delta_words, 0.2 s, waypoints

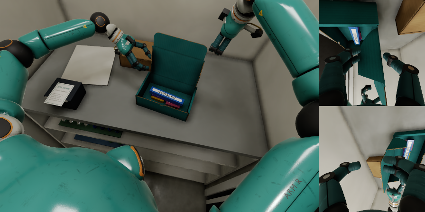R 235 340 514, 2 87 49, -42 45 -79, 46, tips 0 -32 130, 12 31 130, -12 31 130. L -18 506 571, 77 62 -15, 28 -12 95, 53, tips 0 35 146, 12 -33 147, -12 -36 147. Base. Camera 667, 6 83 55, 100 -7 0

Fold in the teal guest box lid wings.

R left 19 up 10 away 15 cw 1 tipright 5 open 1t500500500i500500500m500500500 L left 35 up 3 away 7 tipaway 4 cw 6 tipleft 2 close 22t500491498i500506498m500505499 B500500500
